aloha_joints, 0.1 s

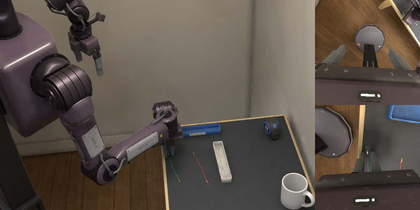R joints 0 5 -3 87 -52 -84 -6, 416 -175 815, -1 0 -100, 88 -47 0, 14. L joints 138 24 -114 135 -57 29 -160, 307 61 1172, 0 0 -100, 0 -100 0, 110. Torso joints 871. Camera -349 -1135 2134, 46 59 -66, 73 -67 -10
[2.400, 0.418, -1.987, 2.354, -1.001, 0.498, -2.791, 1.00, -0.002, 0.087, -0.061, 1.510, -0.916, -1.463, -0.110, 0.13, 0.871]

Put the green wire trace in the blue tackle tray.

[2.400, 0.418, -1.987, 2.354, -1.001, 0.498, -2.790, 1.00, -0.001, 0.098, -0.075, 1.501, -0.905, -1.446, -0.107, 0.13, 0.871]
